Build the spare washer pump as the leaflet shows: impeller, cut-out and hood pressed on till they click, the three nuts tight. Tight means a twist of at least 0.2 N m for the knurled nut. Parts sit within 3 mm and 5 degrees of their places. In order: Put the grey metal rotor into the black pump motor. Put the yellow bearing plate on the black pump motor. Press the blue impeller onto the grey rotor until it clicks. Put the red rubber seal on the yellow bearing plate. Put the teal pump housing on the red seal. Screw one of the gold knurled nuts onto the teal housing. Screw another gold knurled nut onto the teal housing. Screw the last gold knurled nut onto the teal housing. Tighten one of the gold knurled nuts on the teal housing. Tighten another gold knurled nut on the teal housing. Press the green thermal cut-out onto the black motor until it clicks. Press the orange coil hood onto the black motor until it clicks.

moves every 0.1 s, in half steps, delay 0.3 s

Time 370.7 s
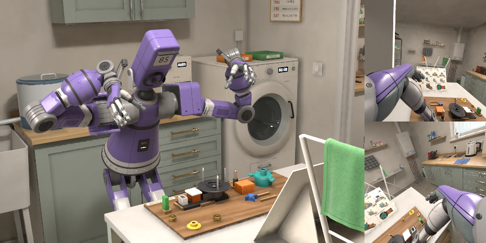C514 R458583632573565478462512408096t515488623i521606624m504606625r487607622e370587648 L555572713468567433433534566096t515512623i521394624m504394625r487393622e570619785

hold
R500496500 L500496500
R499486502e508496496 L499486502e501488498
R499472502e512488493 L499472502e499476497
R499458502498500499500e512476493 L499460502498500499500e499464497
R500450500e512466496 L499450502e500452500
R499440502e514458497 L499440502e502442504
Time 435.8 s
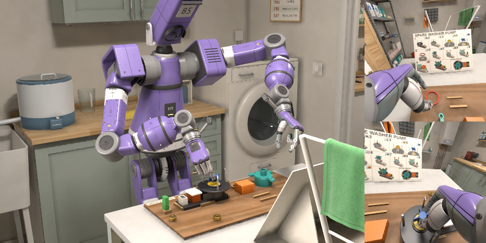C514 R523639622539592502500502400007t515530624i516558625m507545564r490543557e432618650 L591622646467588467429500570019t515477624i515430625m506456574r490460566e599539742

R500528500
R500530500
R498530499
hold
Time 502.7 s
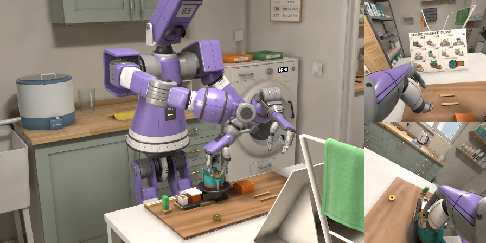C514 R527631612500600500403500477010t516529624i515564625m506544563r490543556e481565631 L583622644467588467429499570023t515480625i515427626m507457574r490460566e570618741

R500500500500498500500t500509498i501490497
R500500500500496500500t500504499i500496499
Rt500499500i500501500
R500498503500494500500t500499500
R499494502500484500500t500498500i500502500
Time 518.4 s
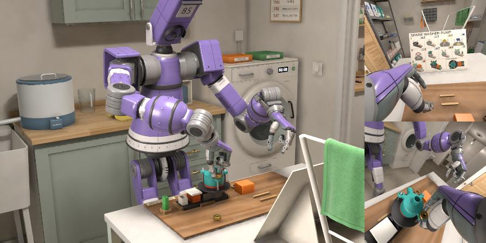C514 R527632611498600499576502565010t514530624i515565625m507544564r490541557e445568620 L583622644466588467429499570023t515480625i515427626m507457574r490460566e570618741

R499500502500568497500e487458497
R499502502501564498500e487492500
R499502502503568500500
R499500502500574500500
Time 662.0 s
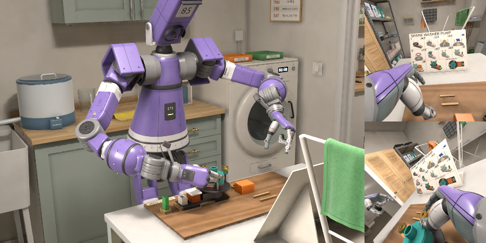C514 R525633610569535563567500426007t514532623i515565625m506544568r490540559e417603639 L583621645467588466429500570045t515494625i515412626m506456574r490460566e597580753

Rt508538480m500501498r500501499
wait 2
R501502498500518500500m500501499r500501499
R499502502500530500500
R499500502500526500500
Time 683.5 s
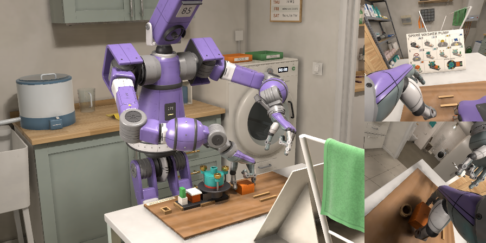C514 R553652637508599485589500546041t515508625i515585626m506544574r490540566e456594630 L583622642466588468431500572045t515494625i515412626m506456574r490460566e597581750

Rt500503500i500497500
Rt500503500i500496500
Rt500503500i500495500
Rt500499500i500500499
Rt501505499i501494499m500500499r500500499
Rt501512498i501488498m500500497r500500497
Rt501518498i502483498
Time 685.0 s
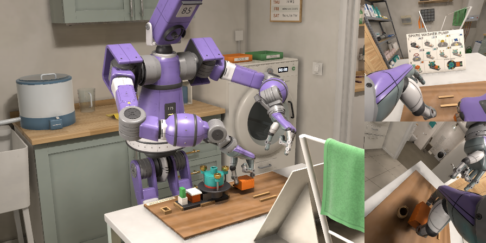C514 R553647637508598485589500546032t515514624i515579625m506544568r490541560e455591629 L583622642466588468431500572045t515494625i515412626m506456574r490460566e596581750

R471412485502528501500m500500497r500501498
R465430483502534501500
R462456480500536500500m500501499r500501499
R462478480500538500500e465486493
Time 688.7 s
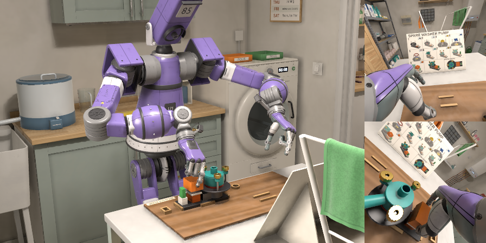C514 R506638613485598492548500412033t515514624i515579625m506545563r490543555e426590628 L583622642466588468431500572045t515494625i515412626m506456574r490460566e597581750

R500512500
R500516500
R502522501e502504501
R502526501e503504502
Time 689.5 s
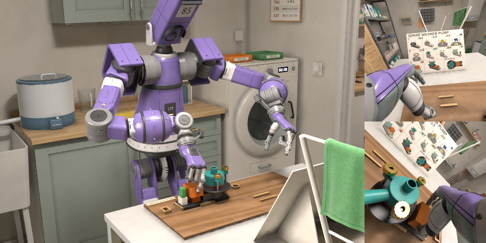C514 R506644613483598492548501412033t515514624i515579625m506545563r490543555e427592628 L583622642466588468431500572045t515494625i515412626m506456574r490460566e597581750

R500504500
hold
hold
hold
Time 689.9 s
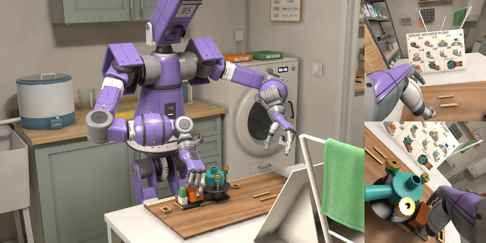C514 R506648613483598492548501412033t515514624i515579625m506545563r490543555e427593629 L583622642466588468431500572045t515494625i515412626m506456574r490460566e596581750

Rt502530494i503470493r500500501
Rt504544485i506457484
R500502500t504546484i506455483
R500504500t504547483i507455482
R500508500i508454482
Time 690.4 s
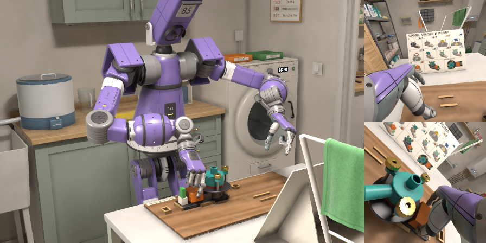C514 R506648613483598492548501412033t515514624i515579625m506545563r490543555e427593629 L583622642466588468431500572045t515494625i515412626m506456574r490460566e596581750

R500512500
R500518500
R498522499
R498522499
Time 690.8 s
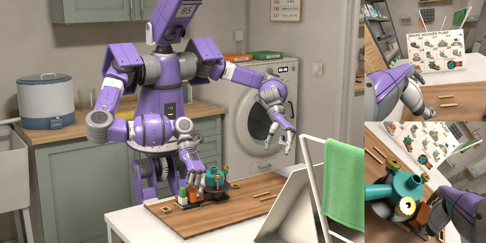C514 R506648613484598492548500412031t515516624i515579625m506545563r490543556e427593629 L583622642466588468431500572045t515494625i515412626m506456574r490460566e596581750

R497522498
hold
R497522498
hold
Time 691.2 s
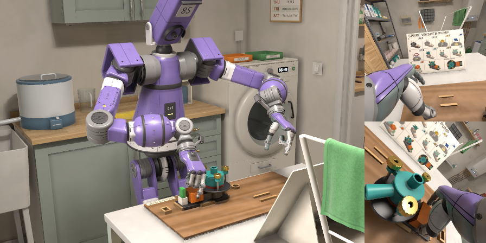C514 R507649613484598491548500412031t513516624i513579625m506545563r490543556e427594630 L583622643466588468431500572045t515494625i515412626m506456574r490460566e596581750

hold
R497516498t506540488i507460487r500500499
R497512498t505534491i506466491
R497504498t504530493i505470493
R498498499t504527494i505473494
R500494500t502525495i503475495
R500490500t502523496i503476496
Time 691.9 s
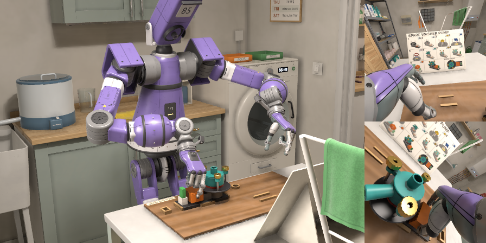C514 R507648613484598492548500412032t513515624i514578625m506545563r490543556e427594630 L583622642466588468431500572045t515494625i515412626m506456574r490460566e596581750

Rt501522496i502477496
Rt501521496i502478496
Rt500521497i501479496
Rt500520497
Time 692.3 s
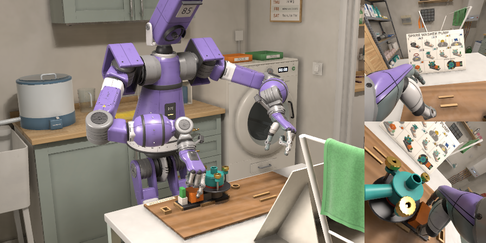C514 R506648613483598492548501412032t515514624i515579625m506545563r490543555e427594629 L583622642466588468431500572045t515494625i515412626m506456574r490460566e597581750

Ri502480496
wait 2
R500498500t500520497
R500500500
R500502500
R499502502
hold
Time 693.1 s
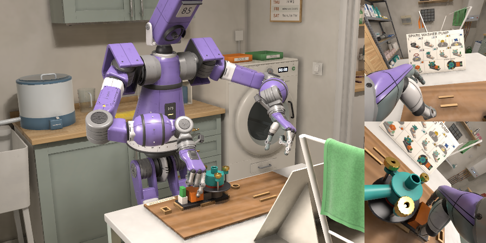C514 R506647613484598492548500412033t515514625i515578625m506545563r490543555e427593629 L583622642466588468431500572045t515494625i515412626m506456574r490460566e596581750

hold
R500500500500502500500t500515498i501486498
Rt500505500i500495500
Rt500499500i500501500
R499498502t500499500i500501500
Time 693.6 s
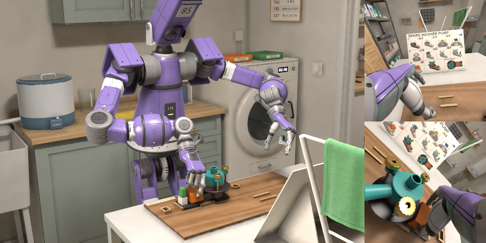C514 R506648613484598492548500412033t515514625i515578625m506545563r490543555e427594630 L583622642466588468431500572045t515494625i515412626m506456574r490460566e596581750

R499494502t500499500i500502500
R500484500500498500500t500498500i500502500
R500458500t500495500i500505500m500500502r500499502
R497434498500500500500t500493500i500508500m500499505r500499505e498468483
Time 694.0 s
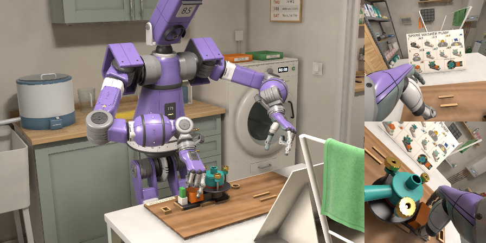C514 R506648613484598492547500412036t515512625i515580625m506545563r490543555e427594630 L583622642466588468431500572045t515494625i515412626m506456574r490460566e596581750

R489416491504502495500m500500506r500497506
R478408480506506489500m500500506r500498506
R462410467511508483500t500499500m500500506r500499505
R449414455513510477500m500499505r500500504
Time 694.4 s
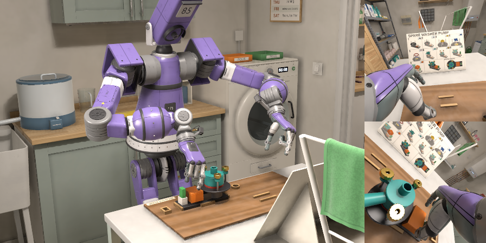C514 R506640613484598491548500412042t515507625i515585626m506544565r490542557e427590628 L583622642466588468431500572045t515494625i515412626m506456574r490460566e596581750

R439436445515512471500
R435462441515514468500
R431482438514514466500
R433494440513514464500r500500501e410462543
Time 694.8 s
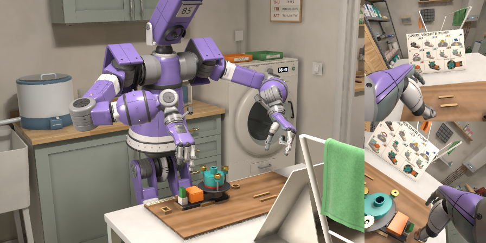C514 R500622607495600498543500410047t515504625i515589626m506544573r490540564e416581627 L583622642466588468431500572045t515494625i515412626m506456574r490460566e597581750

R435500441512514466500e423460543
R433502442512514466500
R438500446508512468500
R448504456507510472500
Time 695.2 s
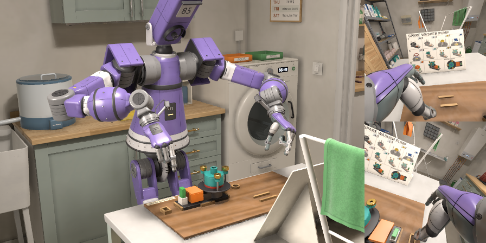C514 R486616593521597508534500406047t515504625i515589626m506543574r490540566e396574634 L583622642466588468431500572045t515494625i515412626m506456574r490460566e597581750

R465500467505508481500
R479500481503506487500
R490500490
hold
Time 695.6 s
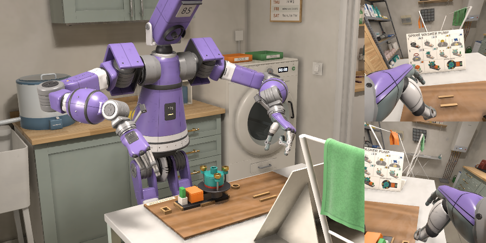C514 R475616584542590511526500403047t515504625i515589626m506543574r490540566e385568642 L583622642466588468431500572045t515494625i515412626m506456574r490460566e596581750

hold
hold
hold
hold
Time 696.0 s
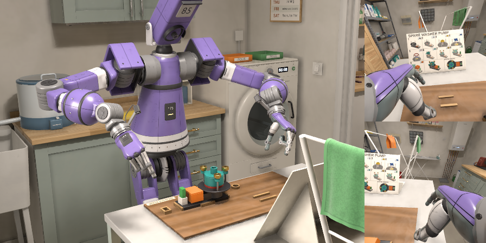C514 R473616582546588511524500403047t515504625i515589626m506543574r490540566e384566643 L583622642466588468431500572045t515494625i515412626m506456574r490460566e596581750

hold
hold
hold
hold
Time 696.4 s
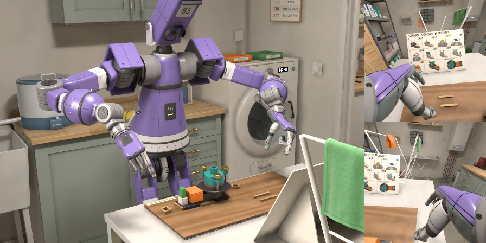C514 R473616582546588511524500403047t515504625i515589626m506543574r490540566e384566643 L583622642466588468431500572045t515494625i515412626m506456574r490460566e596581750

hold
hold
hold
hold
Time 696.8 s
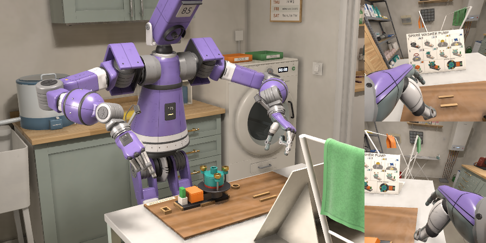C514 R473616582546588511524500403047t515504625i515589626m506543574r490540566e384566643 L583622642466588468431500572045t515494625i515412626m506456574r490460566e596581750

done
